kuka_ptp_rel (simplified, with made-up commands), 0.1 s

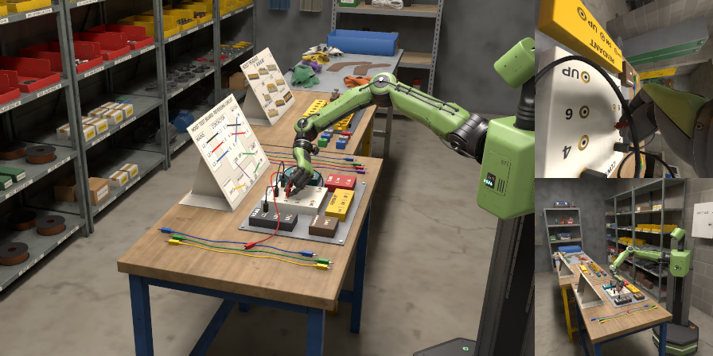R joints -36 107 76 54 23, 498 -474 859, 64 2 -77, -1 100 2, 0, tips 9 37 123, 17 58 126, 6 45 63, -10 44 56. Torso joints 539. Base. Camera 1358 1101 1676, -41 -82 -40, -90 44 1

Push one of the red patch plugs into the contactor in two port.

PTP_REL {A1 0.12, A2 0.18, A3 -0.36, A4 0.34, A5 0.24}
